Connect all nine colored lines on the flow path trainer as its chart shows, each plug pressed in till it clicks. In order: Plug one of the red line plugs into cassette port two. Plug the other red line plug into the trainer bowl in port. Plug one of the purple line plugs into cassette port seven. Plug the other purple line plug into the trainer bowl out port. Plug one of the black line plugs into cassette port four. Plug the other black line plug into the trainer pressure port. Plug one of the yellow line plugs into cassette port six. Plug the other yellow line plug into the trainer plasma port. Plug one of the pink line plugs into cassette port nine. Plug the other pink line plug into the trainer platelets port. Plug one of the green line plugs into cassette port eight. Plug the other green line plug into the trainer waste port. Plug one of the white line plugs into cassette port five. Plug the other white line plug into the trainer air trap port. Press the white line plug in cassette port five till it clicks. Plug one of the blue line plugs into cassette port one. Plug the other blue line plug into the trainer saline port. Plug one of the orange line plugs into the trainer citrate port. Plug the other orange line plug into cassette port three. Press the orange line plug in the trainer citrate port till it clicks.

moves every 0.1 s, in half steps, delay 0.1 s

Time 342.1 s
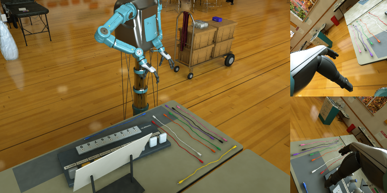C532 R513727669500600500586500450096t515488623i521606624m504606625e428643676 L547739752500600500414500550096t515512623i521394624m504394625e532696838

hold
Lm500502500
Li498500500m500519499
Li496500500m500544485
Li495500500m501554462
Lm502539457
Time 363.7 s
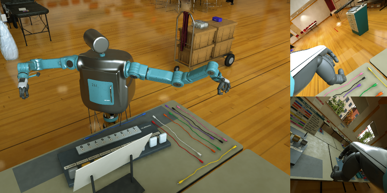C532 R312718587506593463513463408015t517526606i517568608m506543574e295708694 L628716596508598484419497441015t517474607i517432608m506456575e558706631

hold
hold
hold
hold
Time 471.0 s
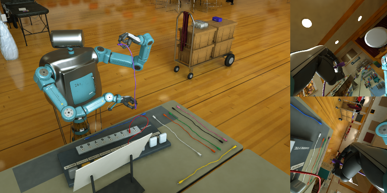C532 R485757621583545466538500593001t518534606i519555608m506545563e378741576 L459648634430544443534590528002t517466606i519444607m506455563e487709700

R421524431502508506500 L421526433t502492496i501507496e492516466
R421524431502508506500 L419526433t502490496i502508496e492512464
R421522431502506504500 L419524433t501489495i502510495e491506461
R421522431502506504500 L421524431t501488494i502511494
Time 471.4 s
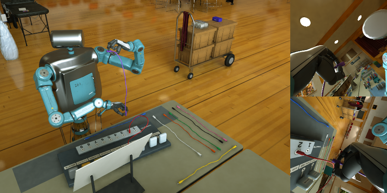C532 R471762609580548463542500591001t518534606i519555608m506545562e360744566 L445653622430544443534590528002t518466606i519444607m506455563e486713693

R421524431502508506500 L421522431t501487493i502512492
R421524431500508506500 L419522431t502486493i503513492
R421524431500506504500 L421522433
R425526433502506504500 L425526433
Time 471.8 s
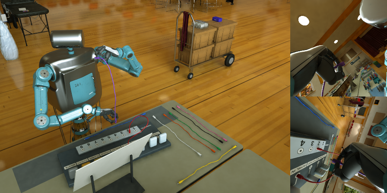C532 R452767592576552460547500588001t518534606i519555608m506545562e341741557 L426659605430544444534590528001t518465606i519444607m506455563e483714682

R432530437 L431528435e479498451
R446536442500504502500 L446534440e477504459
R460542447 L462542448e476516468
R485552455500502502500 L485552457t501488494i502511493e477532480
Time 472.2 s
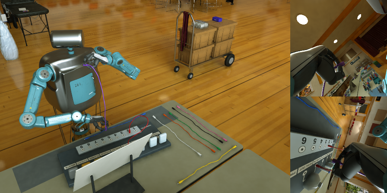C532 R437774579573554458550500587001t518534606i519555608m506545562e325735553 L411665592430544444534590528001t518465606i519444607m506455563e478714671

R506560464 L506558464t501493497i502508496
R524562470 L526562470t500495497i500506496
R536560473 L538560473t501494497
R544550475 L546550473
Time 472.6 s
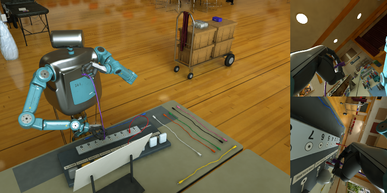C532 R437786570573554458550500586001t518534606i519555608m506545562e326735553 L411677584430544443534590528002t518466606i520444608m506455563e473722668

R548536473 L550538473i501506497
R550524469 L552524470
R552514468 L552514468
R552508470 L550506471
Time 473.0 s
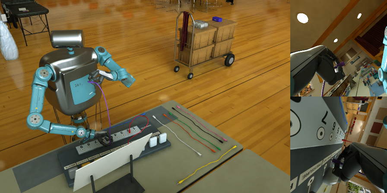C532 R447794564573554458550500586001t518534606i519555608m506545562e338735552 L421685578430543443533590528002t518466606i519444607m506455563e469727667

R546504473 L546502473
R539500477 L539500477t501493497i501507496
R529498482 L529500482
R519498489 L519500487e504486496
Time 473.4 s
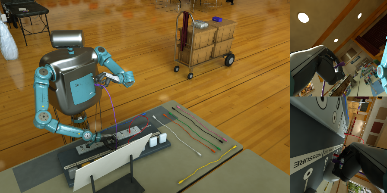C532 R456795559573554458550500586001t518534606i519555608m506545562e350731551 L430686573430544443534590528002t518466606i519444607m506455563e468725663

R510500493 L512498493
R504500498 L506498498
hold
hold
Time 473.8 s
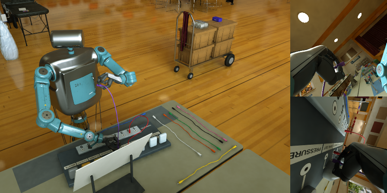C532 R460795557572554458550500586001t518534606i519555608m506545562e353729551 L434686571430544443534590528002t518466606i519444607m506455563e468722662

hold
hold
hold
R500500502
L500502502
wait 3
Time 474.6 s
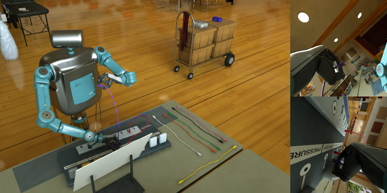C532 R460795557572554457550500586001t518534606i519555608m506545562e353729551 L434686571430544443534590528002t518466606i519444607m506455563e469723663

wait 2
R502504502 L500504500
R502510502 L500508500
R502514504 L500512500
R500514504 L500514500
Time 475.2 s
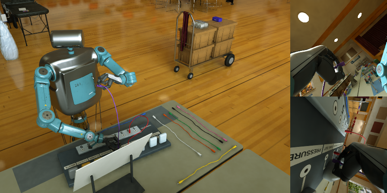C532 R460796558572554458550500586001t518534606i519555608m506545562e354730551 L434687571430544443534590528002t518466606i519444607m506455563e468723663

R500512502 L500512500
R500510500 L500510500
R498508500 L500508500
R498506500 L500506500
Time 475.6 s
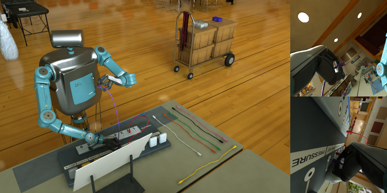C532 R460799558572554458550500586001t518534606i519555608m506545562e355732553 L434690571430544443534590528002t518466606i519444607m506455563e468725663

R498504500 L500504500
R496506500 L500504500
L500504500
R496506498 L500504500
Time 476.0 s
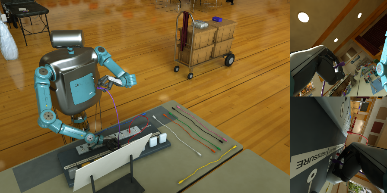C532 R460799558573554458550500586001t518534606i519555608m506545562e354732553 L434691571430544443534590528002t518466606i519444607m506455563e467725663

R496506498502500504500
R494506498504500506500 L500502500
R494504498504500506500
R492506499502500506500 L500502500
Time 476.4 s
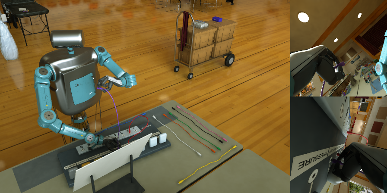C532 R460800558572555458550500586001t518534606i519555608m506545562e355731552 L434691571430544443534590528002t518466606i519444607m506455563e467726664

R494506498502500506500
hold
L500500498
hold
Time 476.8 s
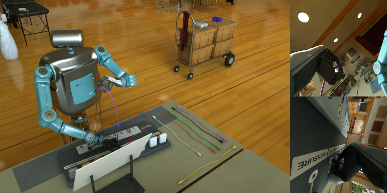C532 R459800558570559460550499587001t518534606i519556608m506545562e356729551 L434691571430544443534590528002t518466606i519444607m506455563e467726664

hold
hold
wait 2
R494508496
R492510497t503519489i505481486
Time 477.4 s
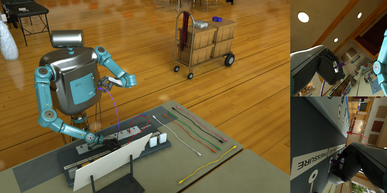C532 R459800558570559460550499587001t518534606i519556608m506545562e356729551 L434692571430544443534590528002t518466606i519444607m506455563e467726664

R490514497t503520488i505480485
R490518495
R490518495i505479485
R490516495
